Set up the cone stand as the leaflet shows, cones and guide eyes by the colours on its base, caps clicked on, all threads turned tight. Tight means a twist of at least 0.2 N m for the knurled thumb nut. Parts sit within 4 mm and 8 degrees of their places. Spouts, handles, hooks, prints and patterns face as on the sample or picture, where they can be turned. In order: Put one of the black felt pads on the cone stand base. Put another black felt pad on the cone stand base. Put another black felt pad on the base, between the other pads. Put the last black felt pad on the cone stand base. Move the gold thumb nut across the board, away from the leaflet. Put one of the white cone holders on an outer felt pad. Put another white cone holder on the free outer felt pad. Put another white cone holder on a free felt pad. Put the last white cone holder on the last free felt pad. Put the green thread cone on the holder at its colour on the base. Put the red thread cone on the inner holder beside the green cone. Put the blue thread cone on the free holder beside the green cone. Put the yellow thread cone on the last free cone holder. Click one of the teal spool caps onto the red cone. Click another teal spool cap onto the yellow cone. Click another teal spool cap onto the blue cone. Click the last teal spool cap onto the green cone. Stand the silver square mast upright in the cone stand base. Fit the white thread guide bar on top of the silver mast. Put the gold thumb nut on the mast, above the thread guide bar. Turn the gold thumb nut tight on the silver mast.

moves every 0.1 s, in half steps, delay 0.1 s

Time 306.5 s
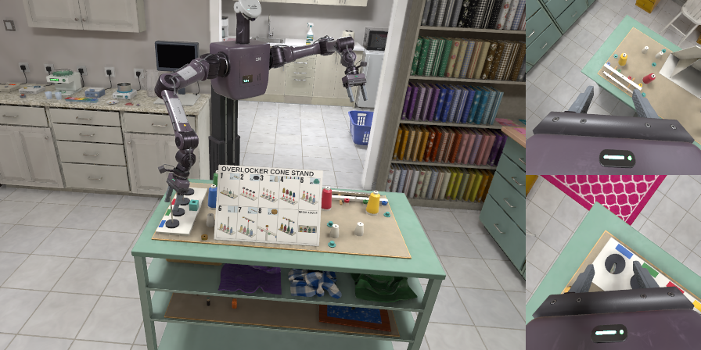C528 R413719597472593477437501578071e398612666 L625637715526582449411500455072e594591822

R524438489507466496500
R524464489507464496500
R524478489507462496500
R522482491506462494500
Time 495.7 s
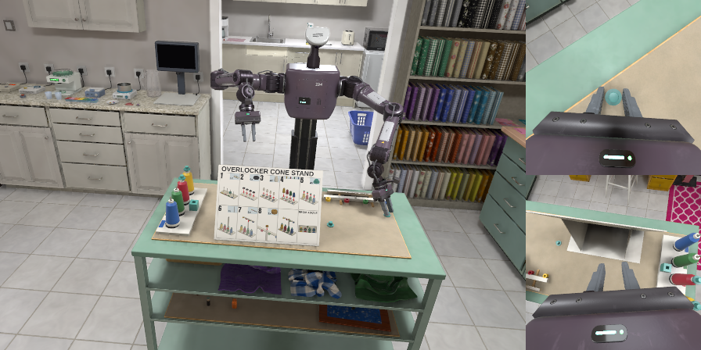C528 R493669647512582444402500479030e449627750 L661750636536587465431500428033e670652717

hold
R500498503 L501498501500500500477
hold
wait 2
L500498503
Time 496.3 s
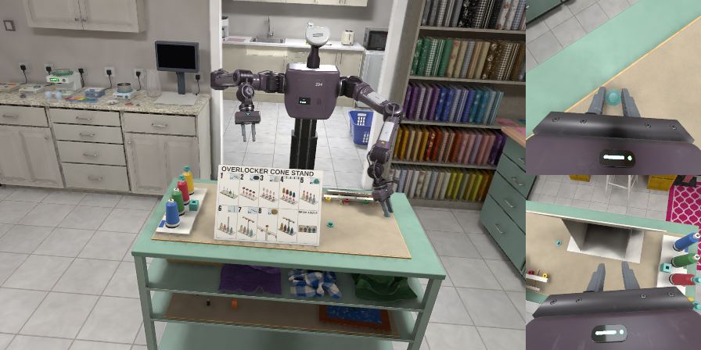C528 R493669647512582444402500479030e449627750 L661750636536587466431500428017e670652717

hold
hold
hold
L500484503
L501464501
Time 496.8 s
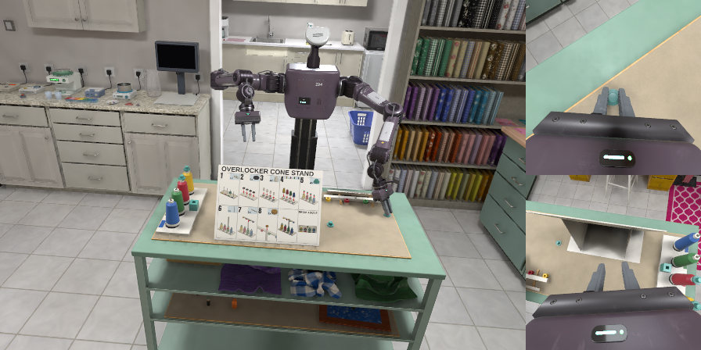C528 R493669647512582444402500479030e449627750 L661748636536587465431500428017e670652717

L501436493500506500500
L501416484500514500500
L501408470500524500500
L500406462500530500500
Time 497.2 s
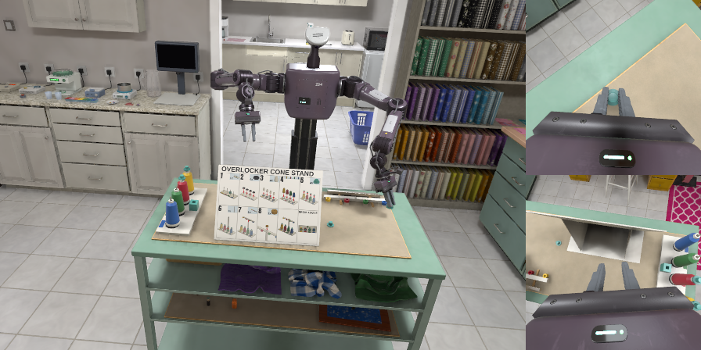C528 R493669648512582444402500479030e449627750 L661732632532586462423500436017e675644719

L499406458500532500500e506456500
L500406456500532500500e501454496
L500404456500532500500
L500406459500532500500
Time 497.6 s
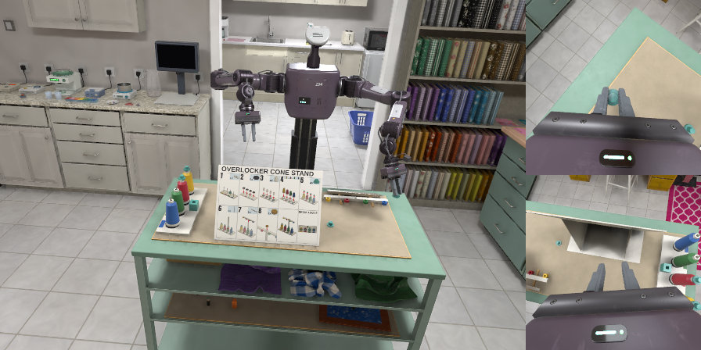C528 R493669647512582444402500479030e449627750 L661712622522587455410500457017e677634719

L499408460499530501500
L499414463499528501500
L499436472500522500500
L500460483500514500500
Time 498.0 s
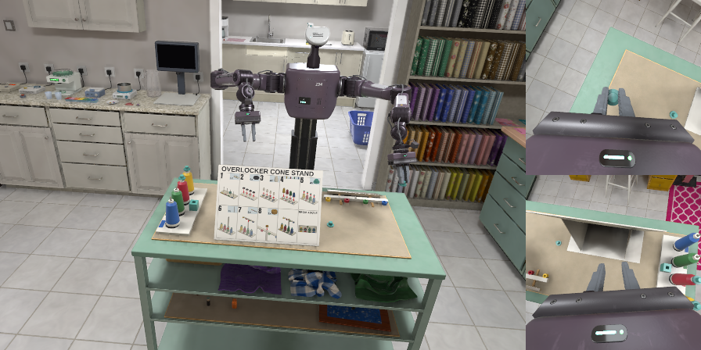C528 R493669648512582444402500479030e449627750 L661693613511587451403500477017e675628718

L500480494
L501492501500502500500
hold
hold
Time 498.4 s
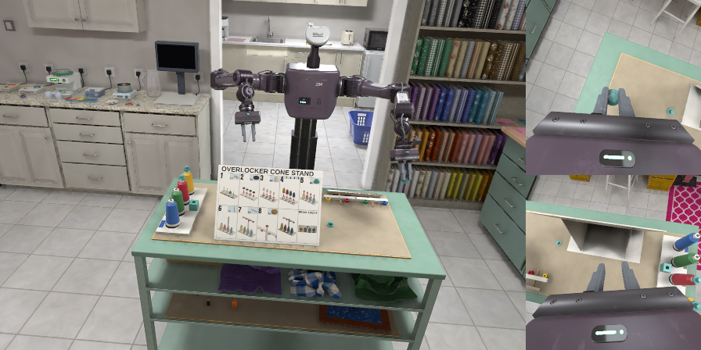C528 R493669647512582444402500479030e449627750 L661691612510587451402500479017e674627718

hold
hold
L499500504
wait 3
B501498498
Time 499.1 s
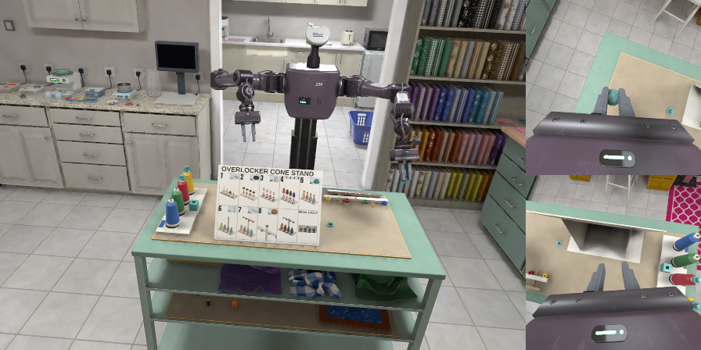C528 R493669647512582444402500479030e449627750 L661692612510587451402500479017e674627718

B505493490
B509485478
B514477467
L486498500500500497500 B518469457
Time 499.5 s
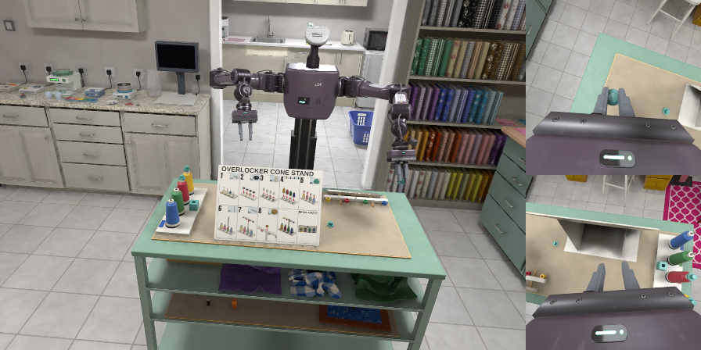C528 R479668650508582443401499485030e441627754 L645692604506587451401499485017e663627709

B521462448
B523456440
B526452434
B528449429
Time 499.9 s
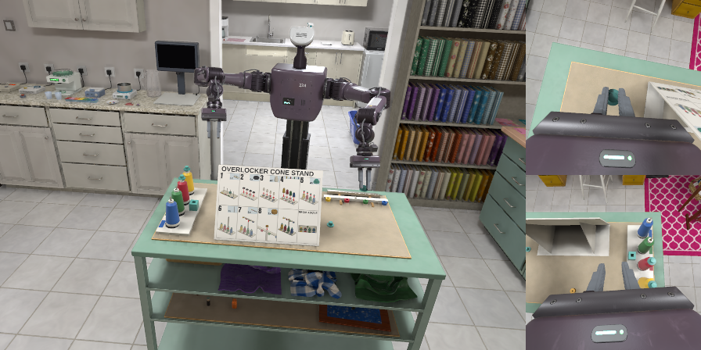C528 R433669660498582443400500503030e415627770 L588692586498587450400500503017e626627685

B528447425
B529445423
B529445423
B529446425
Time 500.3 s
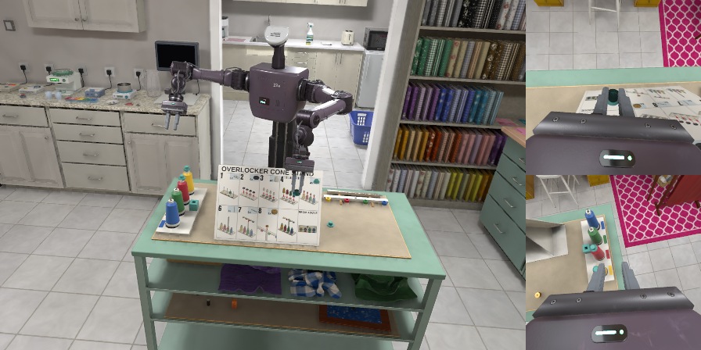C528 R386669682487582444403500523030e388627797 L522692577488587452403500524017e573627666

B527448428
B525452433
B523457440
B521463448
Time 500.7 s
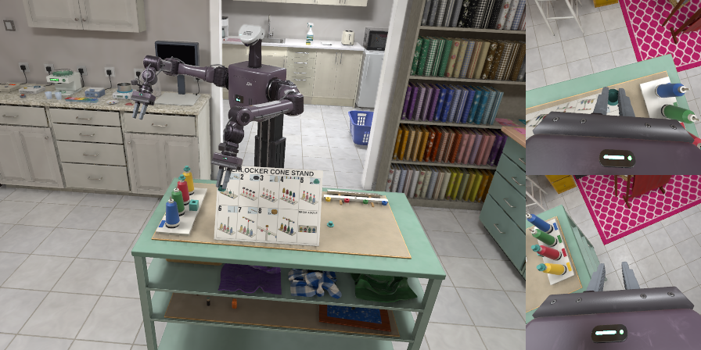C528 R341669716475582448410500544030e370627827 L452692585478587455410500544017e524627659

B518469457
B513477467
B509485478
B505493489
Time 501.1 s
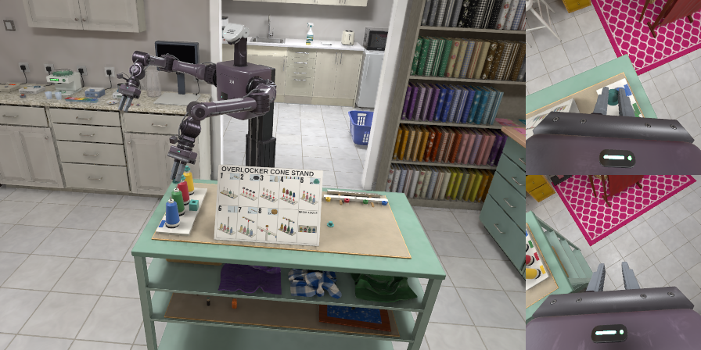C528 R320669739469582452416500554030e363627843 L414692595473587458416500555017e498627660

hold
hold
hold
hold
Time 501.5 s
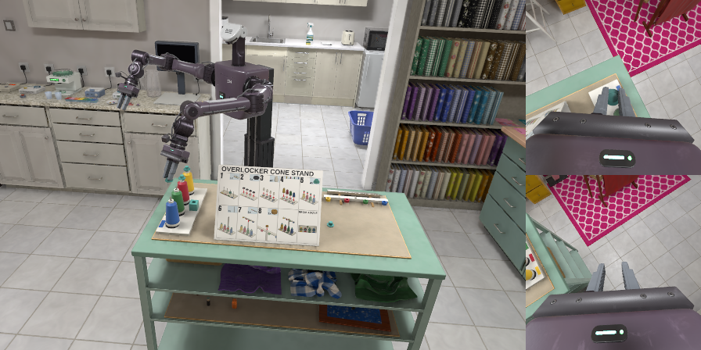C528 R320668740468582452416500555030e362627843 L412692595472587459417500556017e497627660

hold
hold
hold
hold
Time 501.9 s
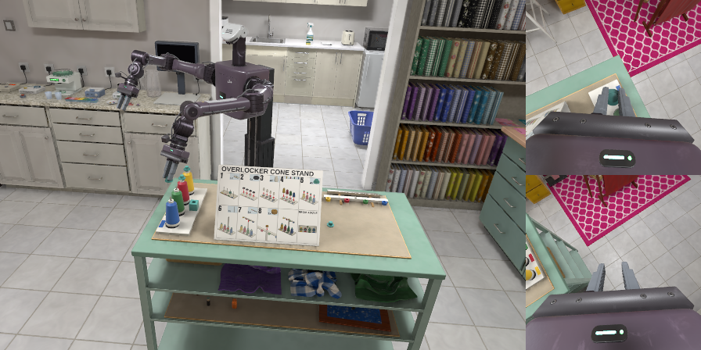C528 R319669741469582452417500555030e362627843 L411692596472587458417500556017e496627660

L504500501
L503508503500504500500
L503518503500510500500
L504536501500520500500
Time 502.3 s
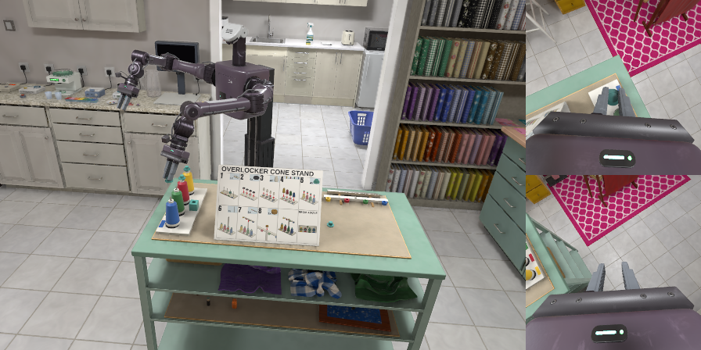C528 R319668741468582452417500555030e362627843 L411693596471587459418500558017e497628660

L504550501500526500500
L503554503499520501500
L503548503
L503534503501502501500
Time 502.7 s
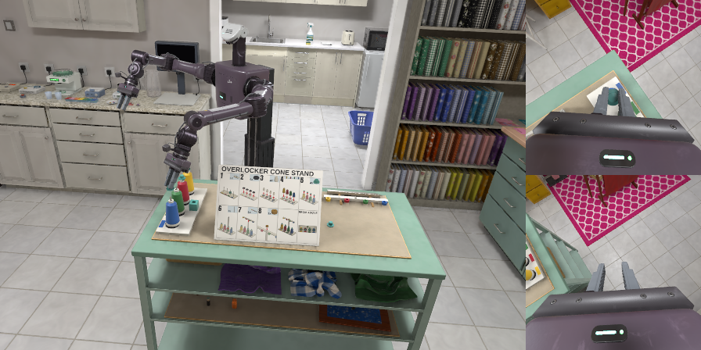C528 R319669740468582452417500555030e362627843 L412704596466587464428500569017e500633659

L502514504
L502502504
hold
hold
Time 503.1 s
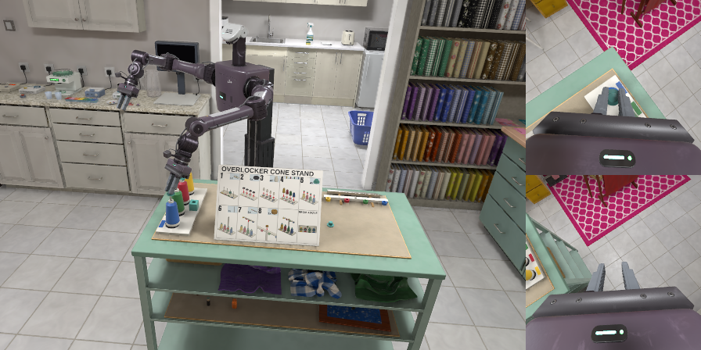C528 R319669741468582452417500555030e362627843 L412708596465587464428500569017e500634659

L501498501
hold
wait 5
L500502503
L499506501499500499500
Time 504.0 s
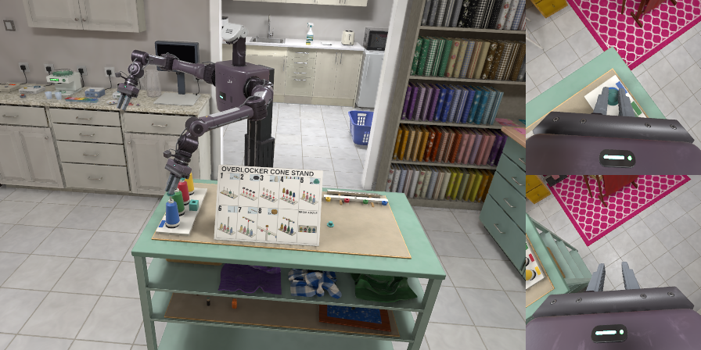C528 R319669741468582452417500555030e362627843 L411708596465587464428500569017e499634659

L497508500
L499508501
L503510503
L503510503
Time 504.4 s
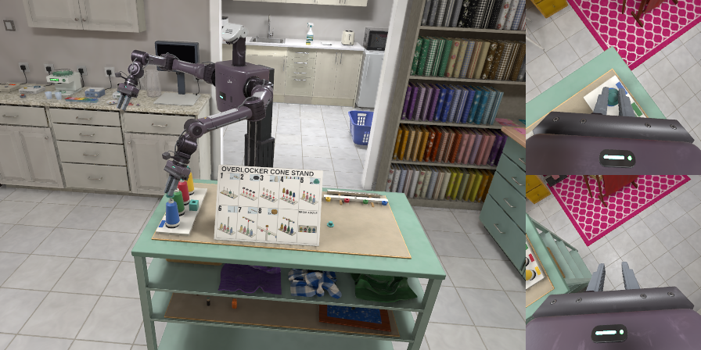C528 R319669741468582452417500555030e362627843 L411710596466587464428500569017e498635659

L503510503
L501508501
L501508501
L501510501
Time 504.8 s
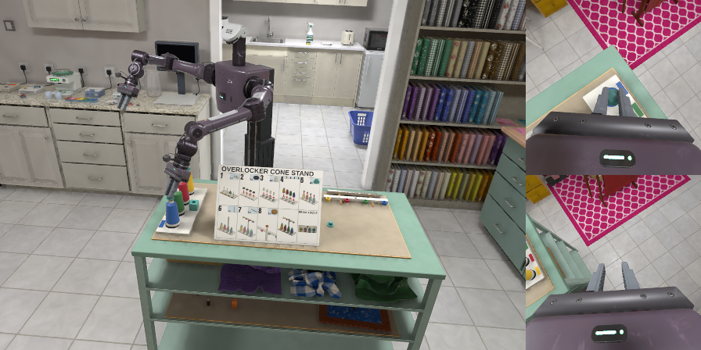C528 R319669741468582452417500555030e362627843 L411713596466587464428500569017e498636659

L503510503
L503512503
L503516503
L503520503
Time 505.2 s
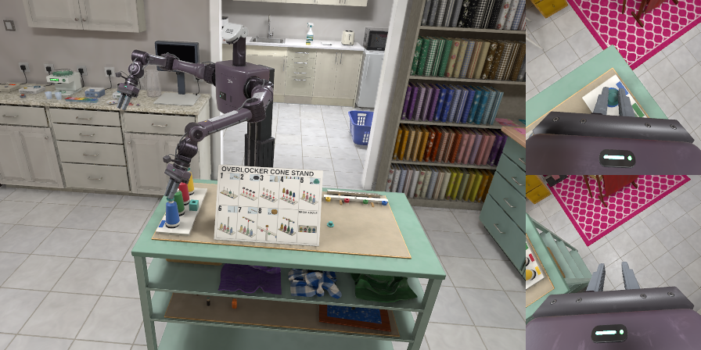C528 R319668741468582452417500555030e362627843 L411713596465586463428500569017e498636659

L501524501
L503530503
L503534503
L503540503
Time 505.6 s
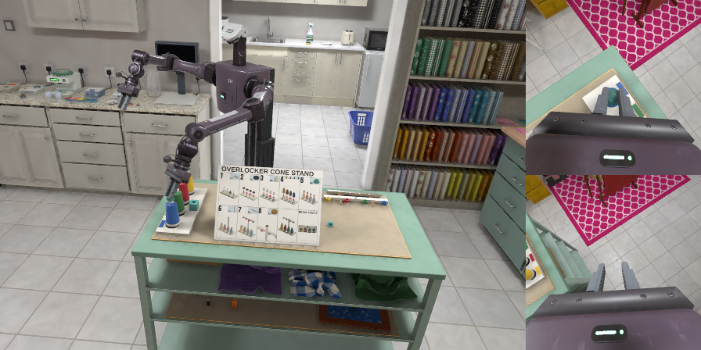C528 R320668741468582452417500555030e362627843 L411713596465586462428500569017e497637659

L503544503
L503550503503502497500
L503554503
L500506494500500500500
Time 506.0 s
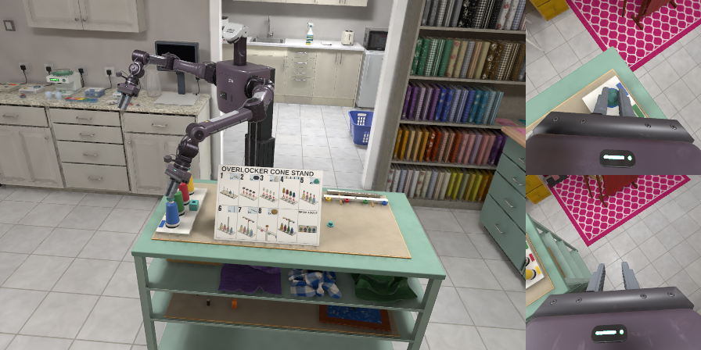C528 R320668742468582452417500555030e362627842 L411713596464585461428501569017e497637659

hold
R501498496
hold
hold
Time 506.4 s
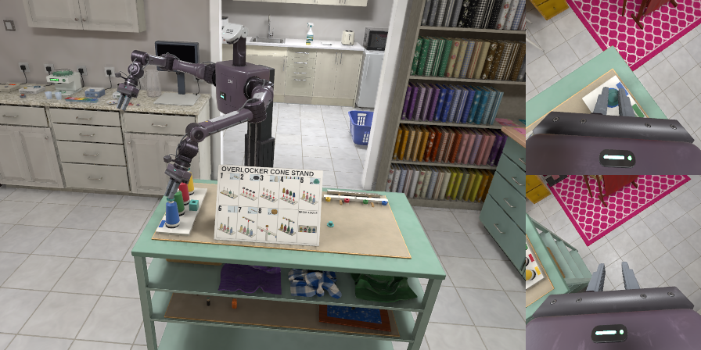C528 R319669741468582452417500555030e362627843 L411713595464585462428500569017e498637659

L498506496500500500500
L501500499
hold
hold
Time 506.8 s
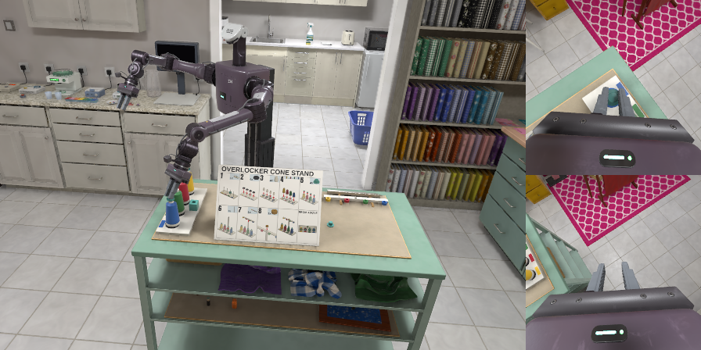C528 R319669741468582452417500555030e362627843 L411713595464585462428500569017e499637659

hold
L501498501
hold
hold
hold
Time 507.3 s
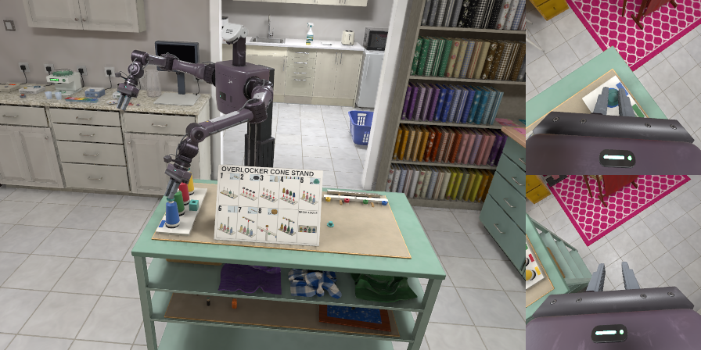C528 R319669741468582452417500555030e362627843 L411713595464585462428500569017e499637659

hold
L503498503
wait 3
L503498503500500500513
hold
hold
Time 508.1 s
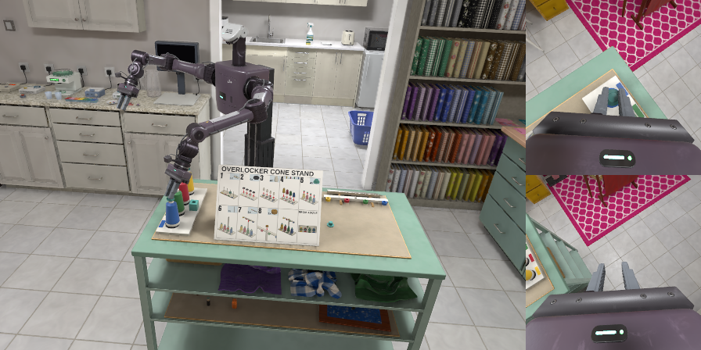C528 R319669740468582452417500555030e362627843 L411713596464585462428500569017e500637659

hold
hold
hold
R504500498500500500504 L500494500
